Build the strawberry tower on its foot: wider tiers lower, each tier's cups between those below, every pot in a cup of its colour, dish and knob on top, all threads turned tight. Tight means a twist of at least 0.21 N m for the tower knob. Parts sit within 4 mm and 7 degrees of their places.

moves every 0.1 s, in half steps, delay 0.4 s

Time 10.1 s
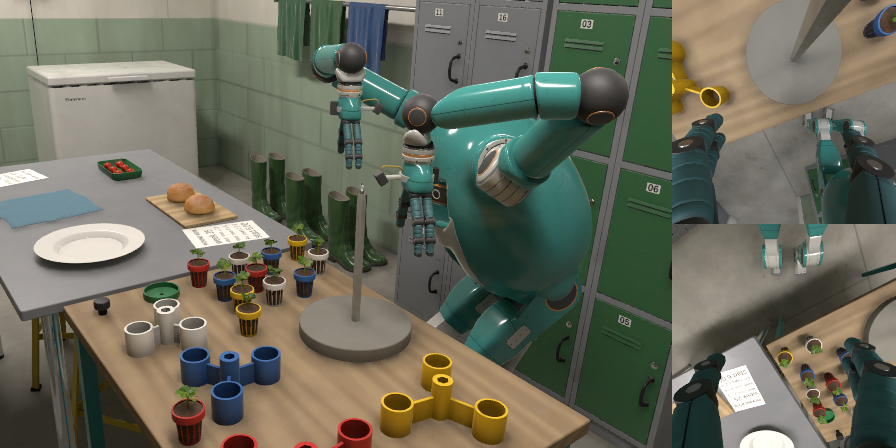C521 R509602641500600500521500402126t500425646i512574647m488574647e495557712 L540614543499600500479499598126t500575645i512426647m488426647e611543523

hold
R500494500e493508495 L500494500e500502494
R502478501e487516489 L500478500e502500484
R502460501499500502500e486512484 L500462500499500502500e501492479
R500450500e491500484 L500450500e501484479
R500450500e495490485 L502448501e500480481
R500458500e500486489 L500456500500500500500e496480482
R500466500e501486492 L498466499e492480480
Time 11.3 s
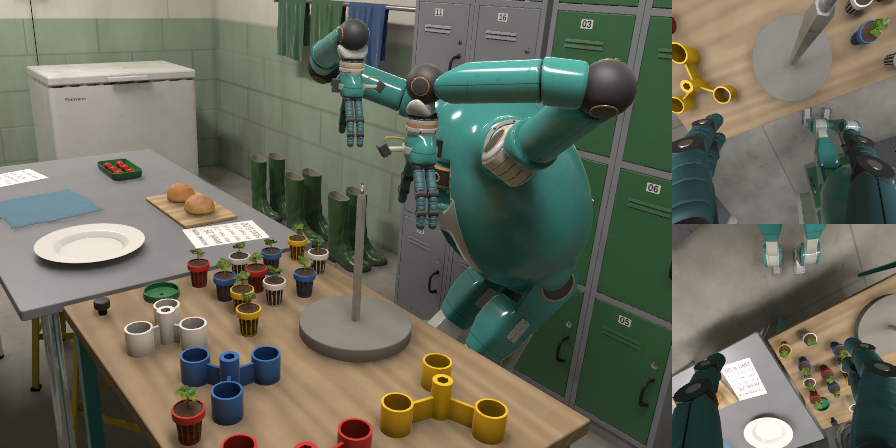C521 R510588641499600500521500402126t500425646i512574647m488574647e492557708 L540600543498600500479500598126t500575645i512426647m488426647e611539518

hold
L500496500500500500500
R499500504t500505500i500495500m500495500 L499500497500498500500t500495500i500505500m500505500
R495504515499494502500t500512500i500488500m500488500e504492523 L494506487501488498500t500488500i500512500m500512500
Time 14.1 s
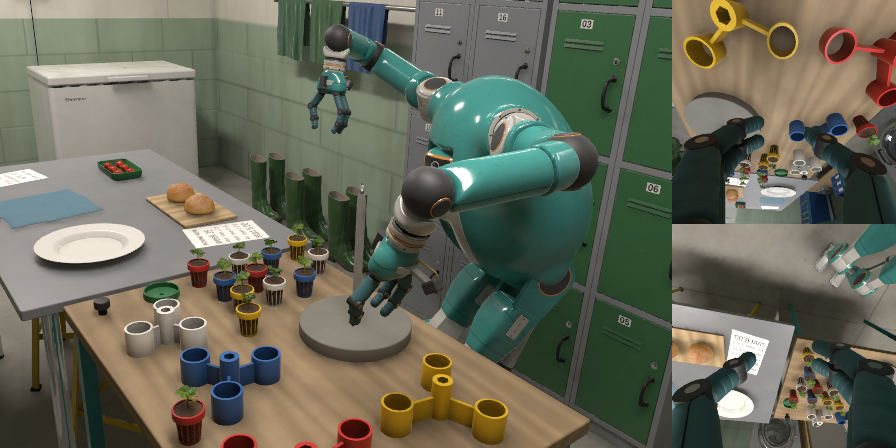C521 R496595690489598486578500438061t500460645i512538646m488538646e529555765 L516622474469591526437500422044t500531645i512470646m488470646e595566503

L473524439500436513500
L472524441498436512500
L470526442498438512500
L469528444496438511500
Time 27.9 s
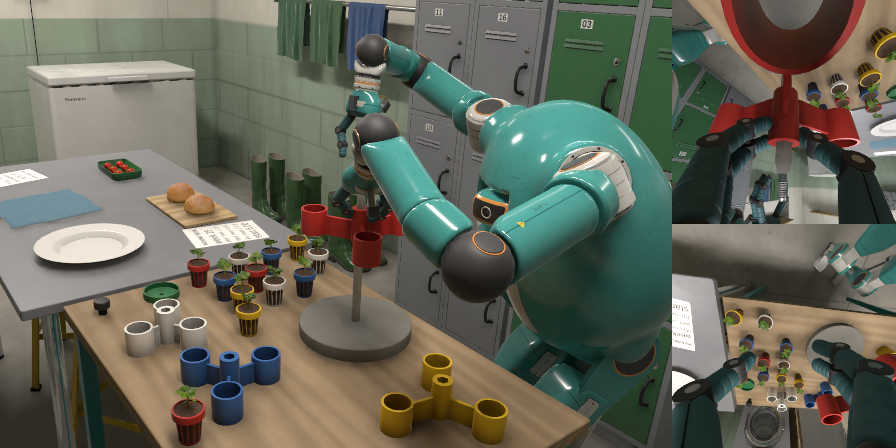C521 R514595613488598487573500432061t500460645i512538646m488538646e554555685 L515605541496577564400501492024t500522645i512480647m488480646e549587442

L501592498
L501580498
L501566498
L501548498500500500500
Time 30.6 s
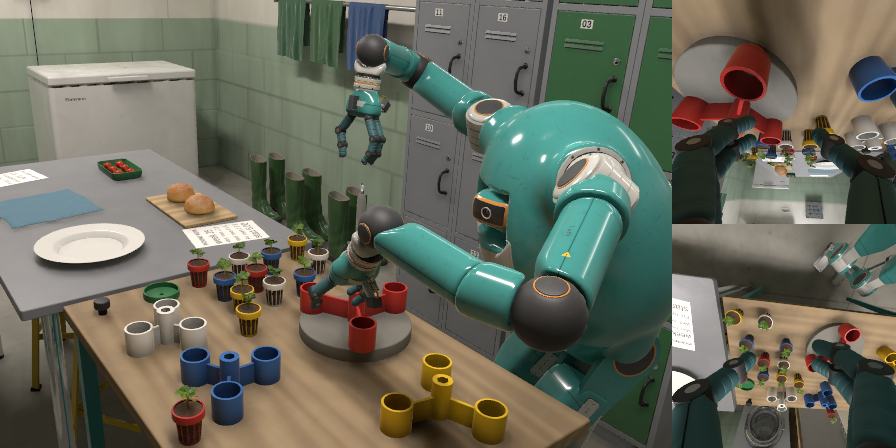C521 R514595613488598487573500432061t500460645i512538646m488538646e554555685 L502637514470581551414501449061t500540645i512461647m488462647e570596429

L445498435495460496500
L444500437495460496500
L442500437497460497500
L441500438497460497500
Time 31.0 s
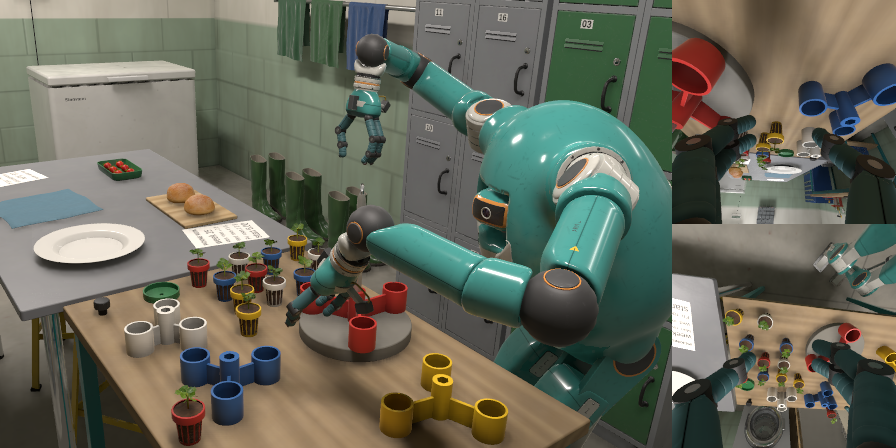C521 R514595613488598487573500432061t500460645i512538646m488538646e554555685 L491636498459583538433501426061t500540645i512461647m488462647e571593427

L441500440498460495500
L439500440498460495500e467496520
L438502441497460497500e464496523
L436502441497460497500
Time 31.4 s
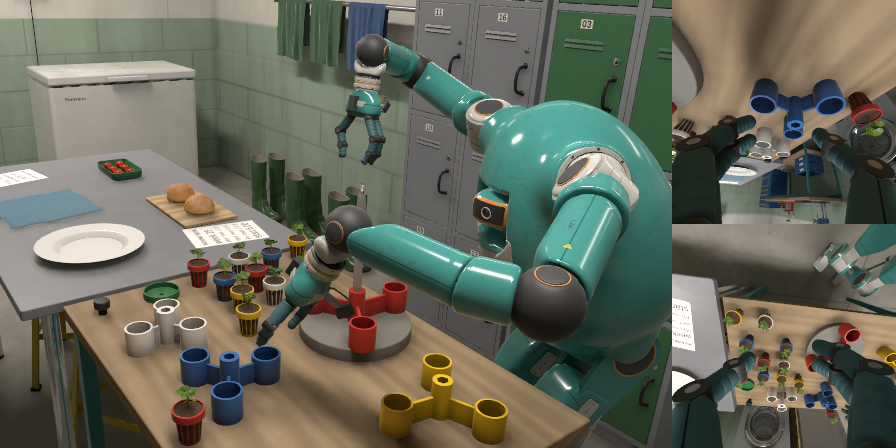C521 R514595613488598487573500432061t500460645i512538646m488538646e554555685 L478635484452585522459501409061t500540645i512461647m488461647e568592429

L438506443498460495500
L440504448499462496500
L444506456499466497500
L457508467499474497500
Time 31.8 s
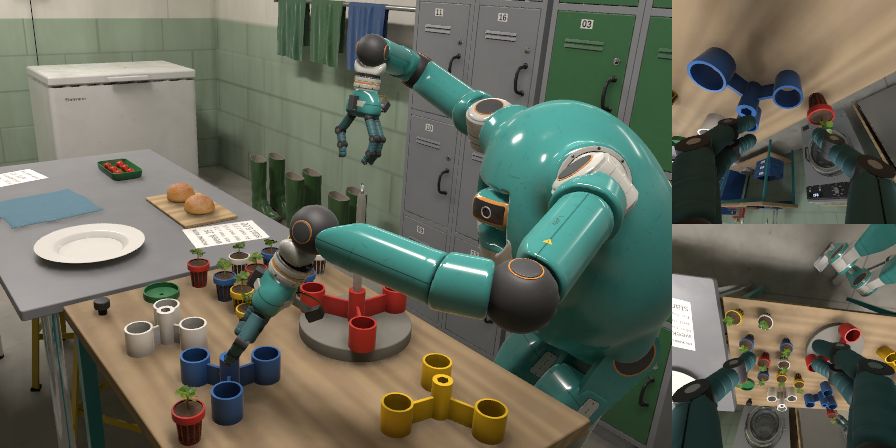C521 R514595613488598487573500432061t500460645i512538646m488538646e554555685 L465636470451587506488500401061t500540645i512461647m488461647e561592433

L470508476499482497500
L483504488
hold
hold
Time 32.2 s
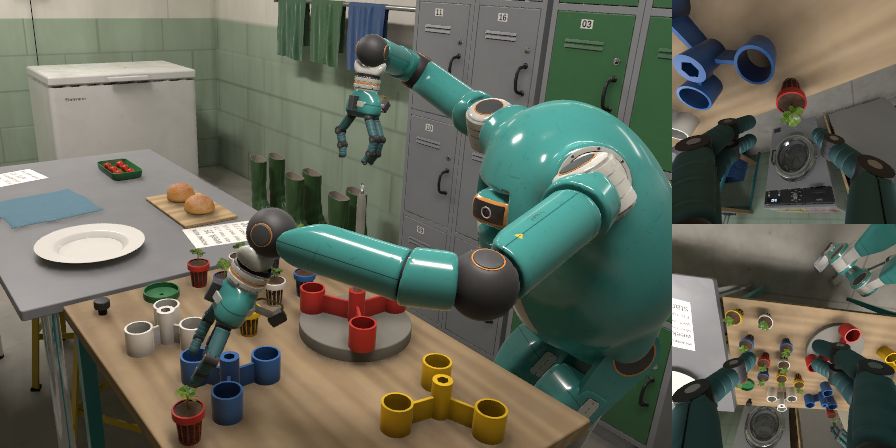C521 R514595613488598487573500432061t500460645i512538646m488538646e554555685 L452637459455589493515500401061t500540645i512461647m488461647e551592441

hold
L501502498
hold
L500500500500498500500
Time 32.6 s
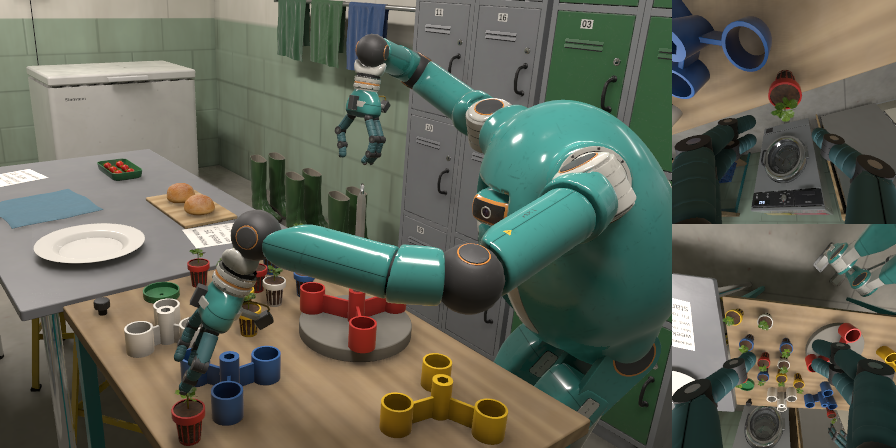C521 R514595613488598487573500432061t500460645i512538646m488538646e554555685 L449638457456589491520500402061t500540645i512461647m488461647e547592445

hold
hold
L500522500
L503544499t500495500i500504500m500504500
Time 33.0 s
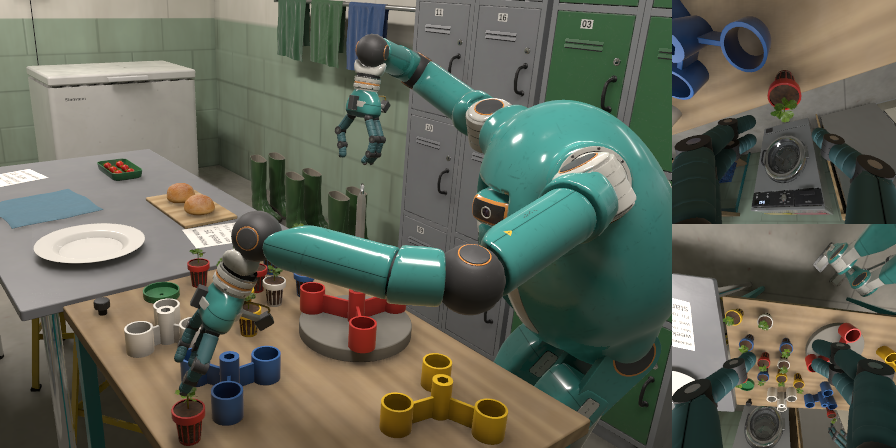C521 R514595613488598487573500432061t500460645i512538646m488538646e554555685 L449638457456589491520500402061t500540645i512461647m488461647e548592445

L503560499t500497500i500503500m500503500
L501562498t500493499i500505499m500505499
L500554500t500501500i500501500m500501500
L500540500t500501500m500499500
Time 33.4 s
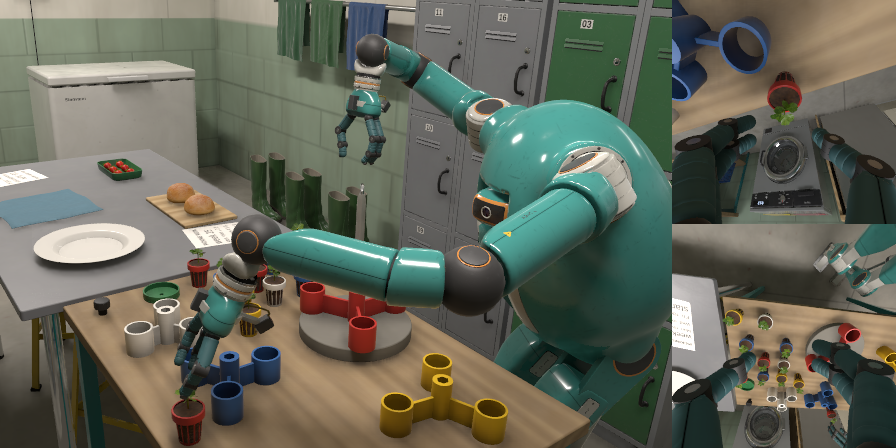C521 R514595613488598487573500432061t500460645i512538646m488538646e554555685 L449641457456589490521500402061t500540645i512461647m488462647e548593445

L500522500i500499500
Lm500499500
hold
hold
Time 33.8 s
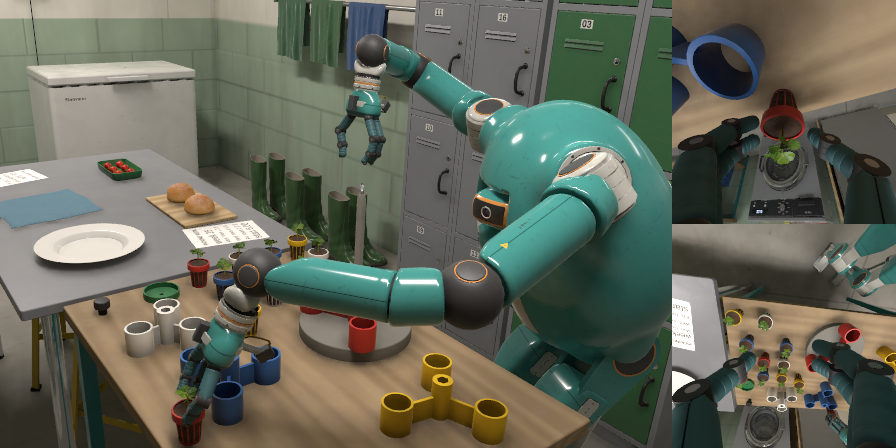C521 R514595613488598487573500432061t500460645i512538646m488538646e554555685 L449654457456589490521500402054t500536645i512465647m488465647e548600447

Lt500495500i500505500m500505500
hold
Lt500495500i500505500m500505500
Lt500495500i500505500m500505500
Lt500501500i500499500m500505500
Lt500498500i500501500m500501500
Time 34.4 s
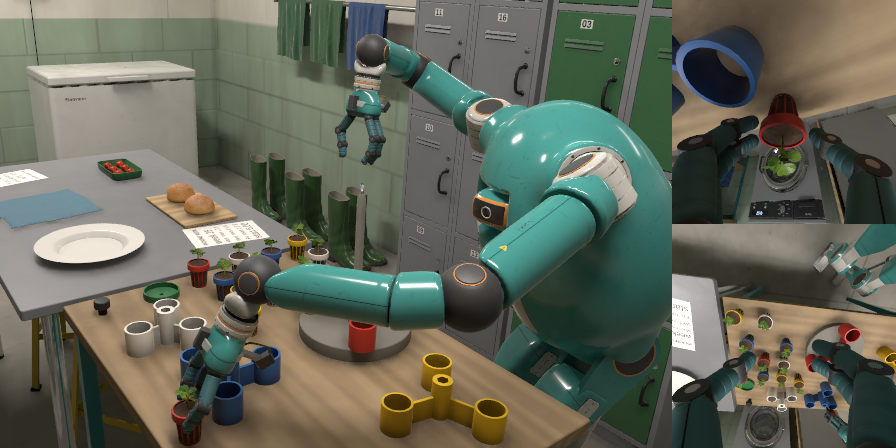C521 R514595613488598487573500432061t500460645i512538646m488538646e554555685 L449655456456589490521500402051t500534645i512466646m488466647e548600447

Lt500494499i500504499m500503499
Lt500490498i500507499m500505499
L500490500500502500500m500506499
L500474500t500491498i500508499m500507499
L507452505499508502500t500491498
L520434509500520500500
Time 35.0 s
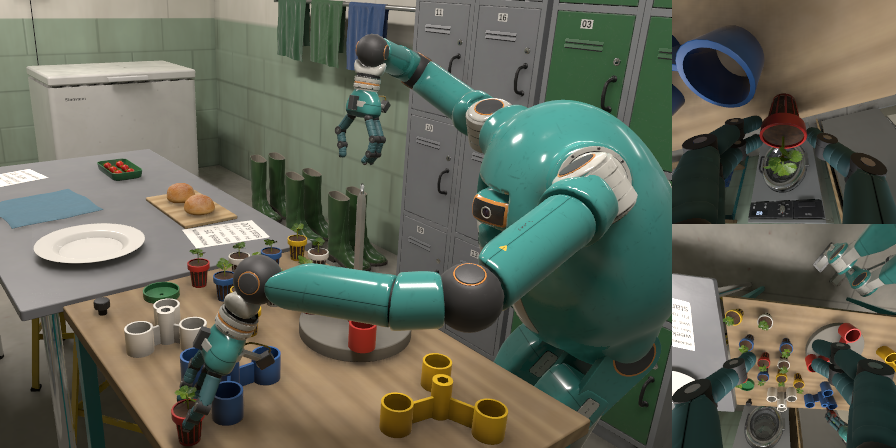C521 R514595613488598487573500432061t500460645i512538646m488538646e554555685 L449655456456589490521500402045t500532646i512469647m488469647e548600447

L537424515500528500500
L552424527502532501500
L567434537501534498500
L574444542501536498500
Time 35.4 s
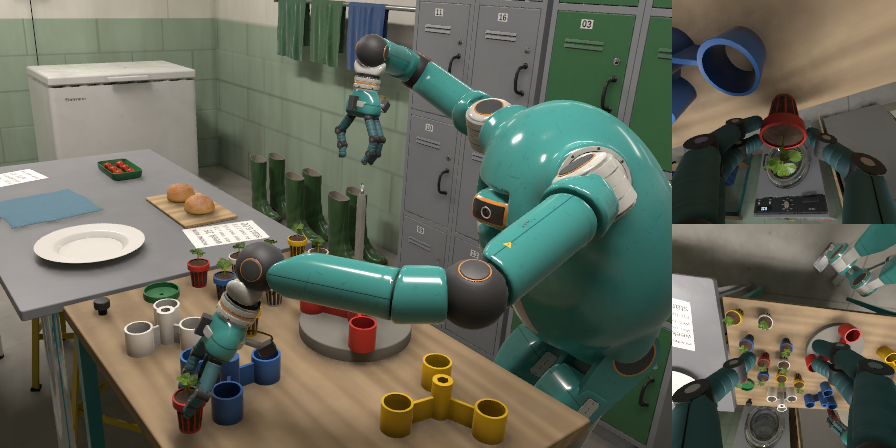C521 R514595613488598487573500432061t500460645i512538646m488538646e554555685 L451648457455589492516499401044t500531645i512469647m488470647e549598445

L578452549501536498500
L580462555501536498500
L579470558503536499500e540474472
L579478563503536499500
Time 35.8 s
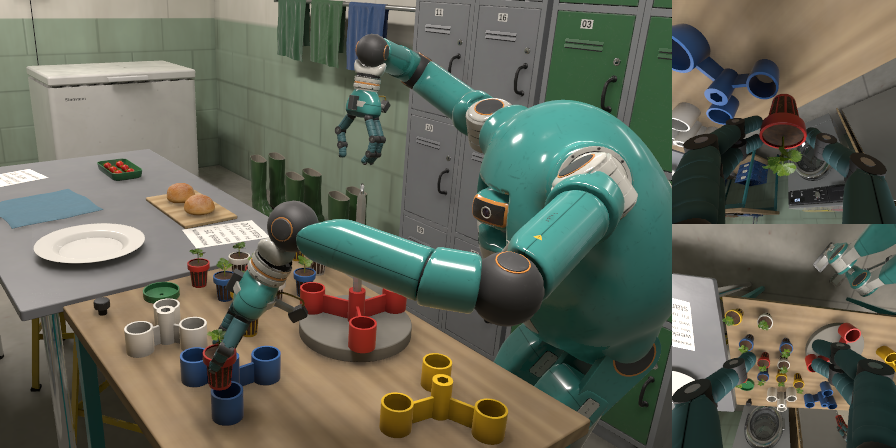C521 R514595613488598487573500432061t500460645i512538646m488538646e554555685 L465631465454589505488499401044t500531645i512469647m488470647e560590433

L578486567501536498500
L577494568501536498500
L574500571501536498500
L571506575503536499500
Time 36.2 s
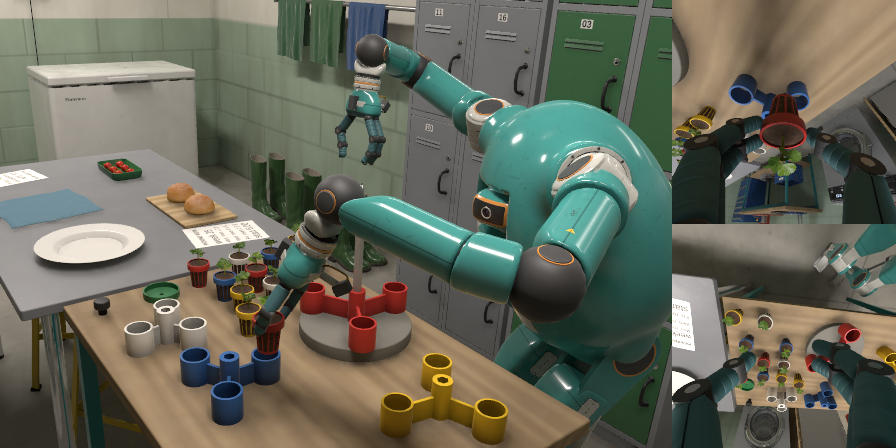C521 R514595613488598487573500432061t500460645i512538646m488538646e554555685 L480624476457589515465500406044t500531645i512469647m488470647e567585428

L569514574503534499500
L566520575500534500500
L561526573500534500500
L554528568501532498500
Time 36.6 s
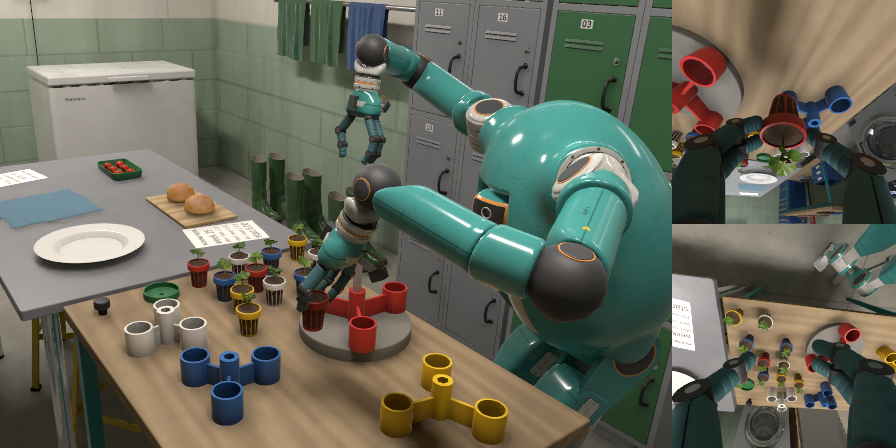C521 R514595613488598487573500432061t500460645i512538646m488538646e554555685 L497623492463589526441499419044t500531645i512469647m488470647e572583426

L543526556501526498500
L532520541500520500500
L521514525502512501500
L507506511503506499500
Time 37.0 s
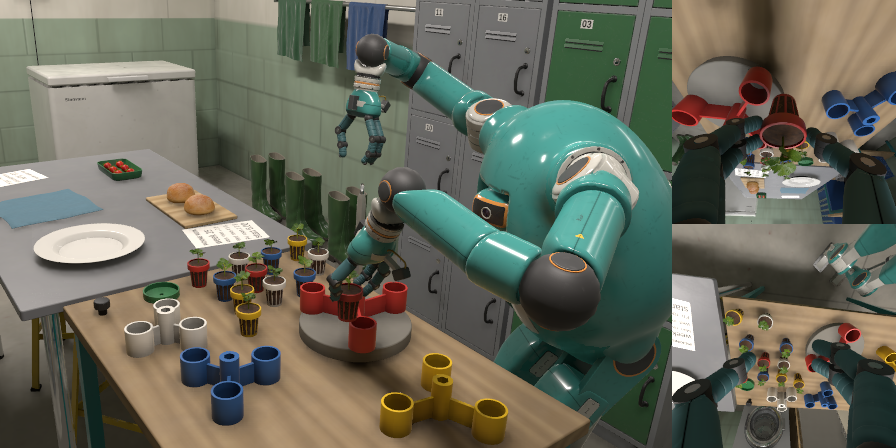C521 R514595613488598487573500432061t500460645i512538646m488538646e554555685 L511628508471589535423499436044t500531645i512469647m488470647e571587426

L501502503
L500500500500500500500
hold
hold
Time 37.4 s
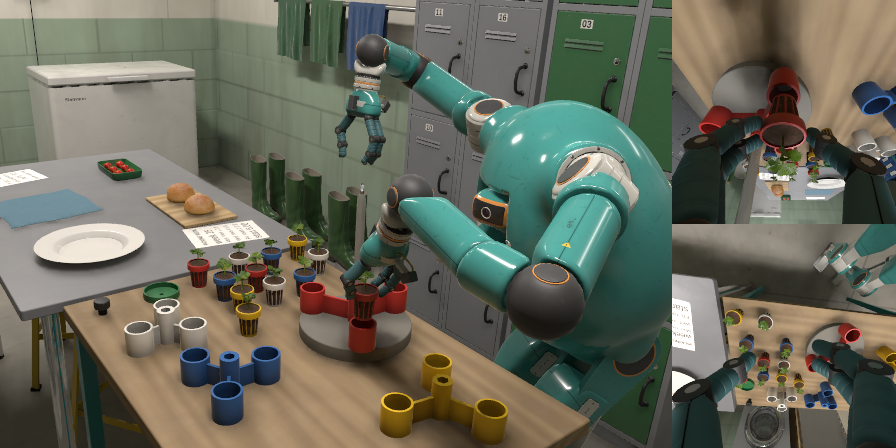C521 R514595613488598487573500432061t500460645i512538646m488538646e554555685 L517632516475589539415500447044t500531645i512469647m488470647e568592429

L498516499498500499500
L497536501496500499500e495512507
L497550501
L498552499
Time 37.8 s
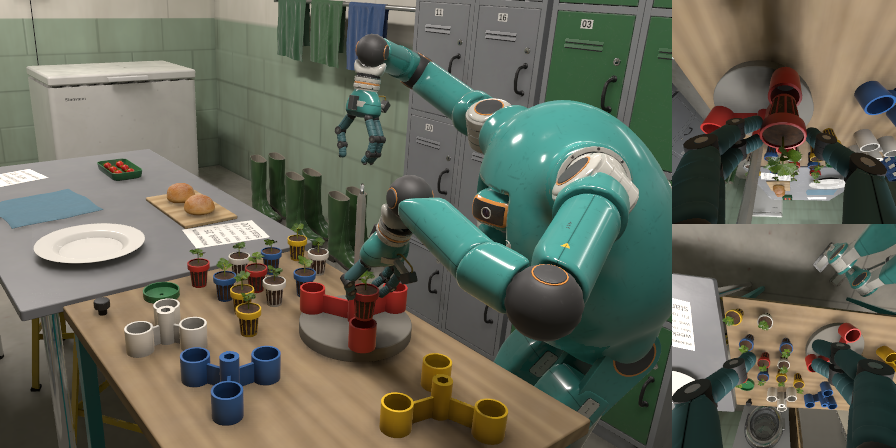C521 R514595613488598487573500432061t500460645i512538646m488538646e554555685 L517632516476589539415500447044t500531645i512469647m488470647e568592429

L500544500
L500530500
L500516500
L502506501
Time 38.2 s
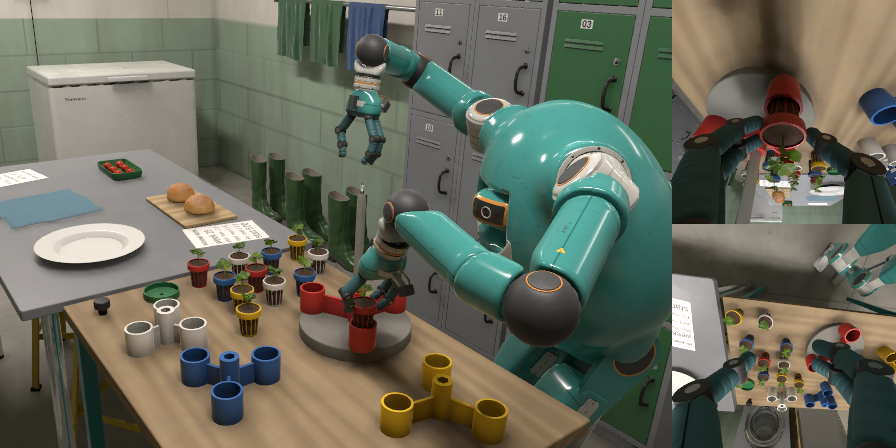C521 R514595613488598487573500432061t500460645i512538646m488538646e554555685 L517640516477590537415500447044t500531645i512469647m488470647e567595430

hold
L500500500
R498502499 Lt500493499i500505499m500505499
R484508496499500502500 Lt500498500i500502500m500502500
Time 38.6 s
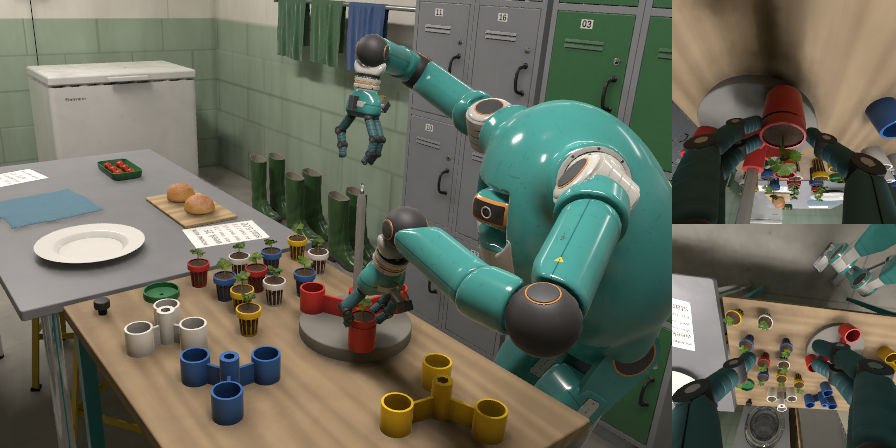C521 R514595613488598487573500432061t500460645i512538646m488538646e554555685 L517646516476590537415500447044t500531645i512469647m488470647e569599430

R467518492497502501500 Lt500501500i500499500m500499500
R445530488497502503500 Lt500502500i500498500m500498500
R427538484496502505500 L500496500t500503500i500497500m500496500
R415542482494502506500 L500480500t500504500i500496500m500496500
R407544481493502508500 L499460496t500504500i500496500m500495500
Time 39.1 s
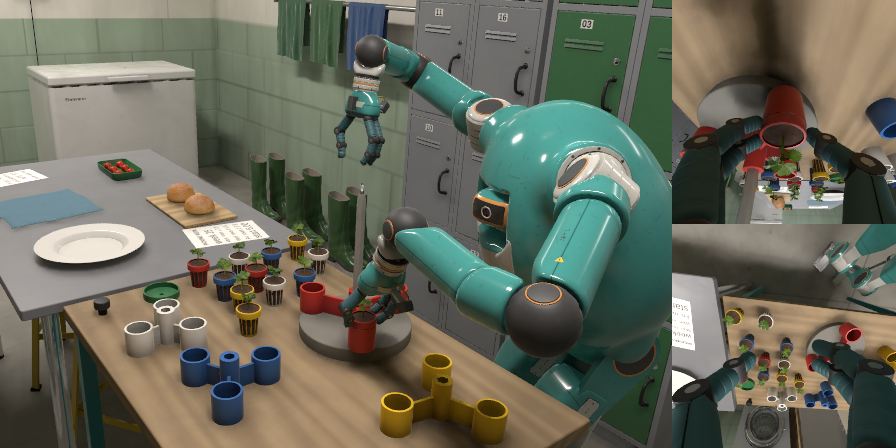C521 R513596613488598487573500432061t500460645i512538646m488538646e553555685 L517646516476590537415500447045t500532646i512469647m488470647e569599430

R405546481493504508500 L497438484m500497500
R403544480494504506500e456534469 L496422469
R403544480493502508500e457532465 L495412456
R404544478495502509500e460532464 L494408445
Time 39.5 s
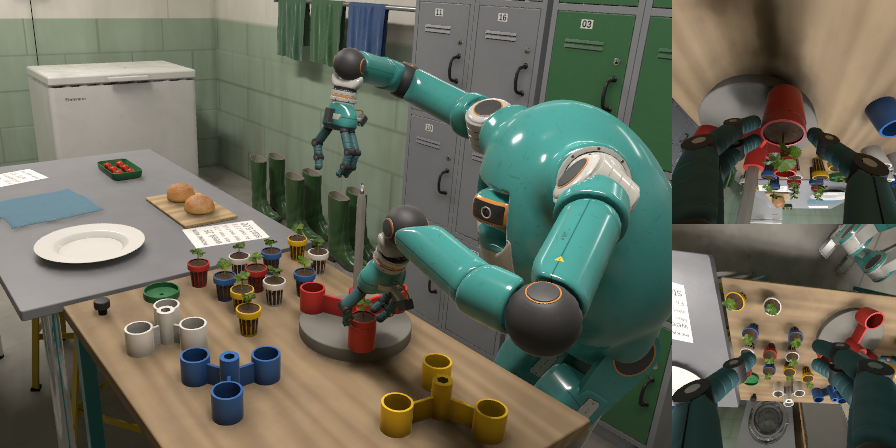C521 R498603610485598484572500431061t500460645i512538646m488538646e544562681 L517644516476590537415500447052t500535646i512466647m488466647e569598430

R406546479495504509500e459536460 L495408438
R404544478493504508500 L494410434
R406548479493504508500 L495414432
R406548477493504508500 L495416432
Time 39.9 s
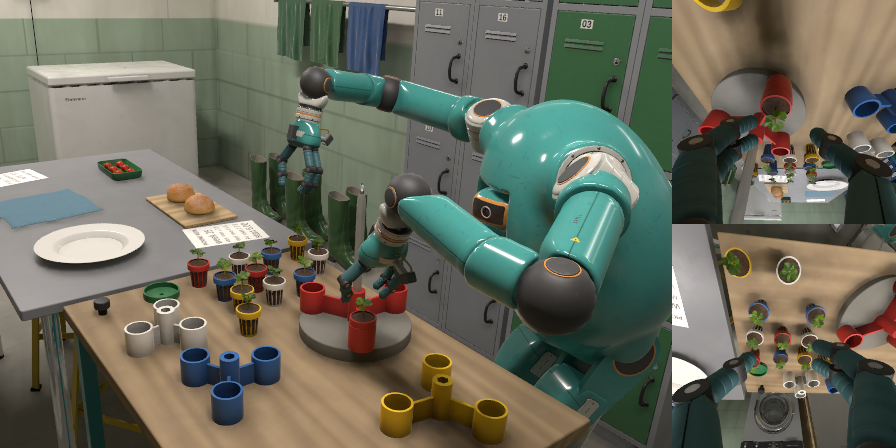C521 R477613605480596479571499429061t500460645i512538646m488538646e534570674 L516628510476590537415499447057t500537646i512464647m488464647e571587426

R406548477493502508500 L495416430
R407548475495502509500 L497418427
R413548475495504509500 L498422423
R423544478495504509500 L499424421498498499500
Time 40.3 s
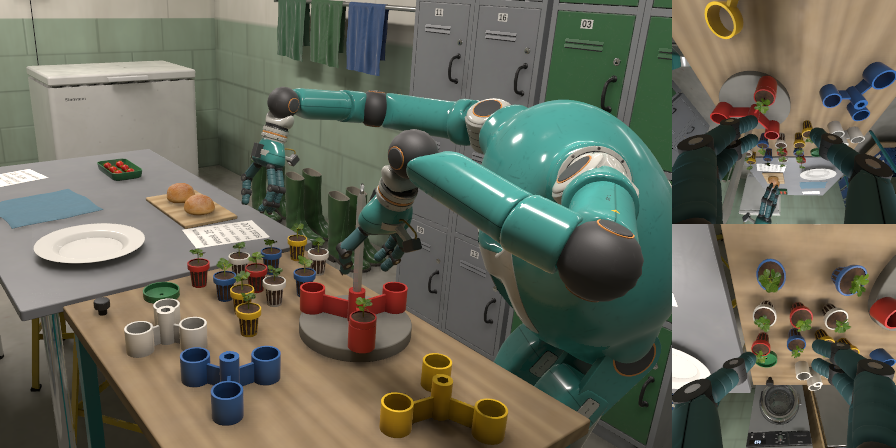C521 R456623600475594475569499428061t500460645i512538646m488538646e525578664 L515608496476590538415500447057t500538646i512463647m488463647e580573422

R440534485495502507500 L499424421
R458522487 L501426420
R477510492 L503430416
R492502497499502502500 L504434412
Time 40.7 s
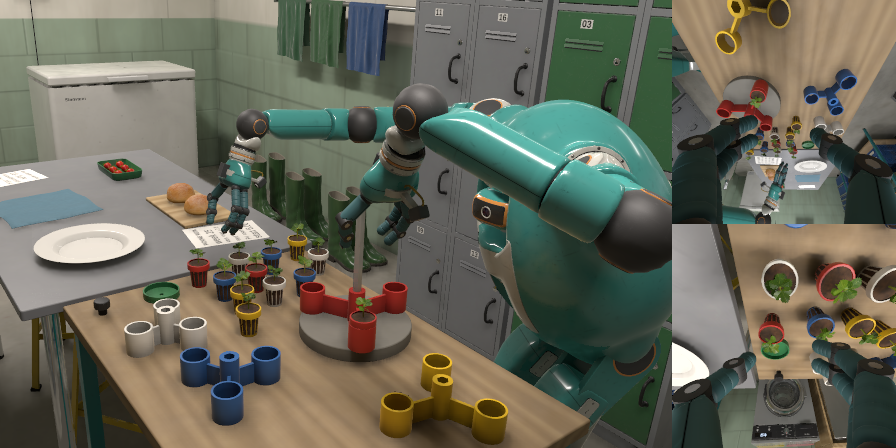C521 R435634595470591471568499427061t500460645i512538646m488538646e517586649 L515590480476589538415500448057t500538646i512463647m488463647e589564421

L505440410
L505444410
L507456411e487484506
L507468415e494478506
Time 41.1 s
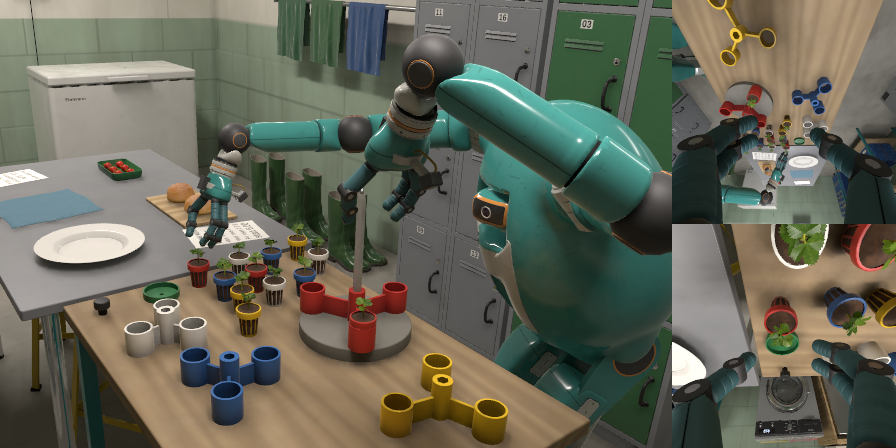C521 R426639592467589470567500426061t500460645i512538646m488538646e514588639 L516571459476590538415499447057t500538646i512463647m488463647e591558421

R500500500 L506482430e496482505
L505496451e501490503
R500502500 L503502474
hold
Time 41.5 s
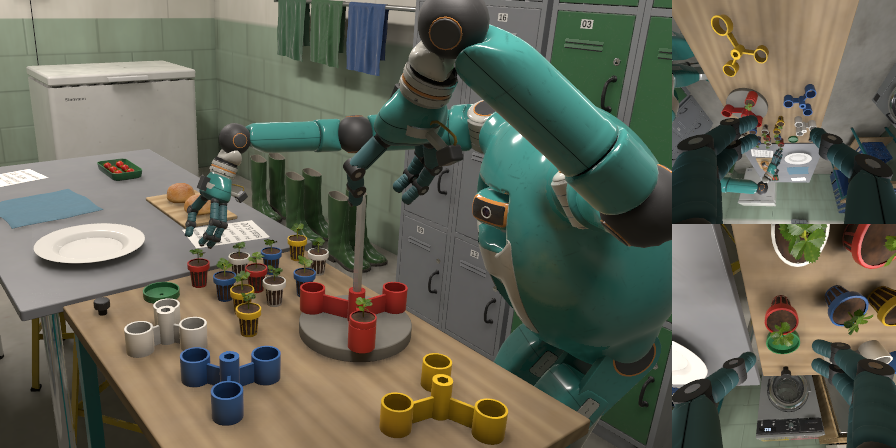C521 R425639592466589470567500426061t500460645i512538646m488538646e514588639 L517560440476589538415500447057t500538646i512463647m488463647e588555423

hold
hold
L498500499
hold
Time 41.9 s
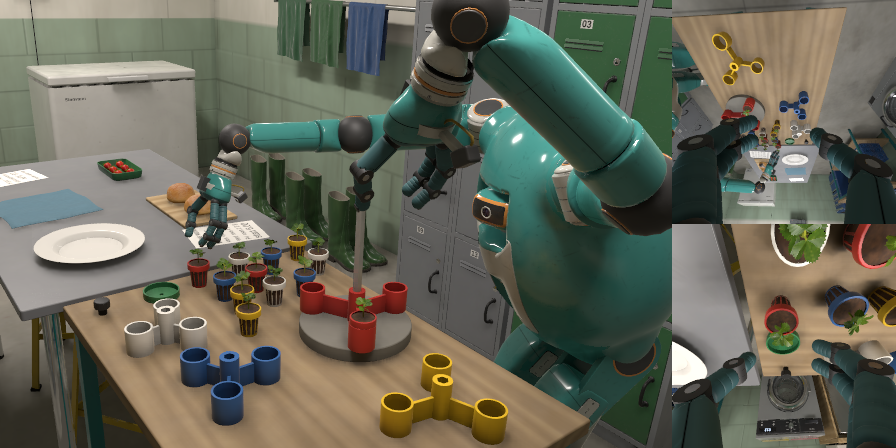C521 R425639592466589470567500426061t500460645i512538646m488538646e514588639 L518559431476590538415499447057t500538646i512463647m488463647e589554423

hold
hold
R499520502t500503500i500498500m500498500
R501542504t500510499i500493500m500493500
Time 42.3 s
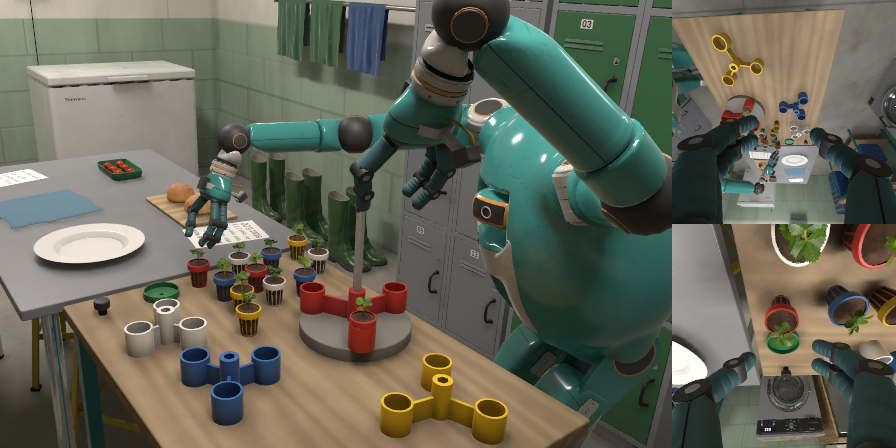C521 R425639592466589470567500426061t500460645i512538646m488538646e514588639 L518559431476590537415499447057t500538646i512463647m488463647e588554423

R501556504t500504500i500497500m500497500
R499558502t500511498i500491499m500491499
R500552500t500496500i500502500m500502500
R500538500t500495501e500512494
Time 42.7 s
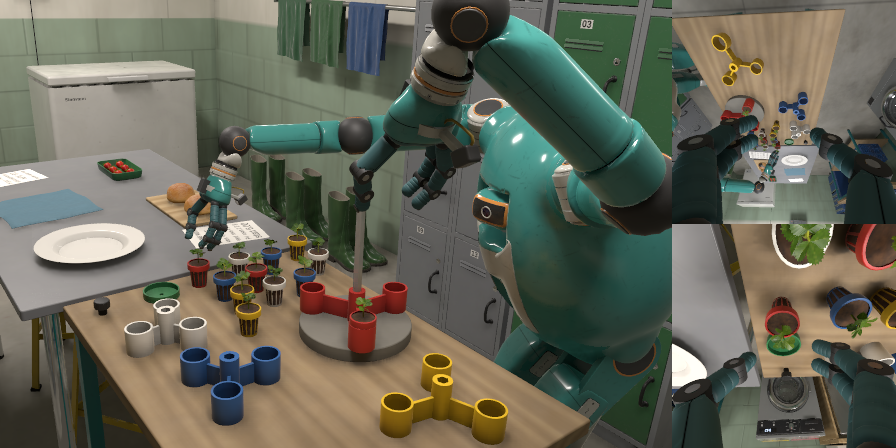C521 R425642593466589470567500426059t500462645i512538646m488538646e514589639 L518559431476590537415499447057t500538646i512463647m488463647e588554423

R500520500i500504501
R500506500
hold
hold
